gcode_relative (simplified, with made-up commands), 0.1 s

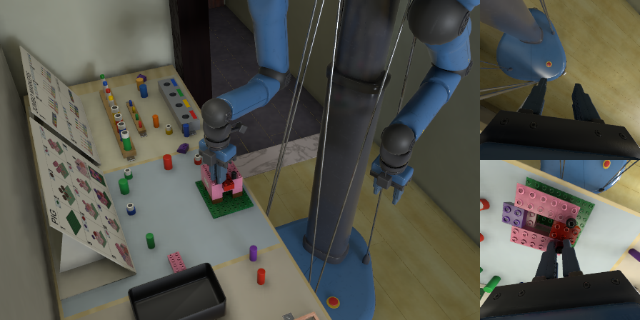R 293 -197 106, 0 0 -100, 1 100 0, 14. L 72 217 108, -19 1 -98, 9 100 -1, 46. Base. Camera 1059 440 1056, -60 -44 -67, -59 81 0

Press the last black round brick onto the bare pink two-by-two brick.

T1 G91 G1 X0.0 Y0.0 Z3.0 A0.0 B-0.1 C0.0 S29.1
